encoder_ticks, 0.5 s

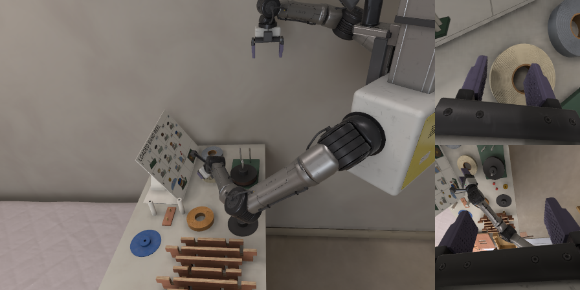R joints 114 7 -85 66 -68 103 -75, 546 29 574, 0 6 -100, -66 -75 -5, 94. L joints 35 34 -43 71 28 -41 -139, 670 334 53, 70 -2 -71, 12 -98 15, 53. Torso joints 453. Base. Camera -307 816 987, 70 -41 -59, -57 -81 -12
3347,2123,1076,2802,1271,3216,1194,94,2443,2440,1559,2854,2363,1578,464,53,453,0,0,2048

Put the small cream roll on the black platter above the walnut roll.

3347,2124,1076,2802,1271,3216,1194,94,2450,2416,1548,2794,2362,1618,451,53,453,0,0,2048
